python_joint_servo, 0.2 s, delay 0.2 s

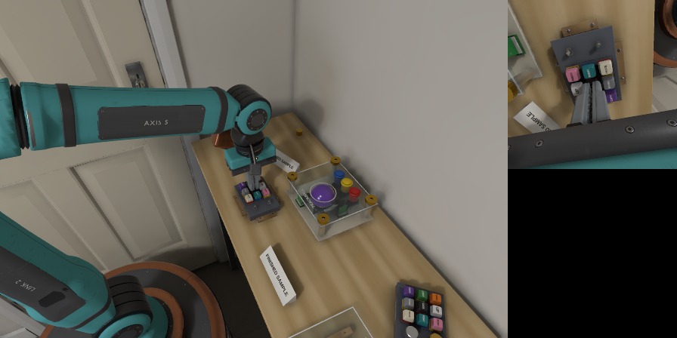R joints 3 -15 126 0 69 -80, 484 -20 47, 0 0 -100, -98 21 0, 3. Camera 213 -483 632, 36 61 -70, 82 -57 -7
arm.servo_j([0.044, -0.254, 2.193, -0.005, 1.201, -1.399])
arm.gripper.move(0.003)

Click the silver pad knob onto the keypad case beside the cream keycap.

arm.servo_j([0.006, -0.257, 2.149, 0.003, 1.241, -1.364])
arm.gripper.move(0.030)
